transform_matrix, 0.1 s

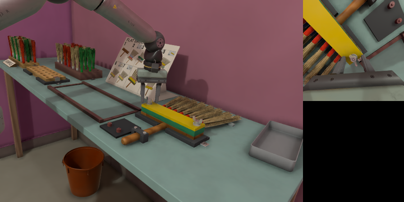R 619 310 76, 0 0 -100, -100 -7 0, 47. Camera 513 -521 373, 13 93 -34, 99 -11 8
matrix: 0.069 -0.998 -0.002 0.619 -0.998 -0.069 -0.003 0.310 0.003 0.002 -1.000 0.076; gripper: 0.047

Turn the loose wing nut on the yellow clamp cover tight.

matrix: 0.068 -0.998 0.000 0.617 -0.998 -0.068 -0.002 0.308 0.002 0.001 -1.000 0.099
